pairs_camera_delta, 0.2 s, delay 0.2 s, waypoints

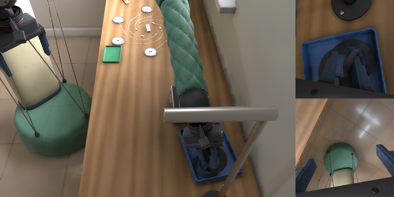R -335 -106 755, 0 65 76, -69 55 -47, 110. L 191 196 833, 29 87 40, -92 13 38, 24. Camera 792, 0 -65 -76

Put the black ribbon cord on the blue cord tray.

R: position x=+0 y=+0 z=+0 rotation rx=-0.1 ry=+0.0 rz=+0.0 | L: position x=+1 y=-13 z=-13 rotation rx=-0.1 ry=+0.0 rz=+0.0
